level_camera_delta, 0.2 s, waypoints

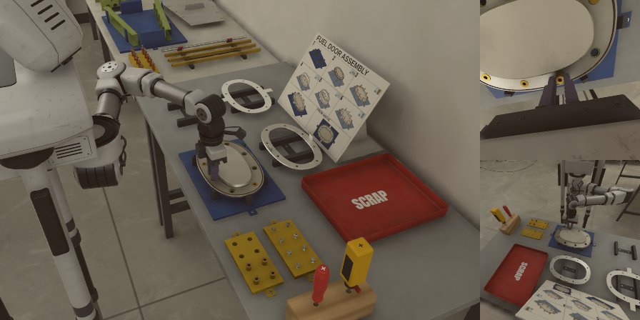R -72 873 1044, 0 100 0, 40 0 -91, 16. Base. Camera 1788, 1 62 79, 100 -1 0

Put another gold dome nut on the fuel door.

R500505500500500500484 B500500500
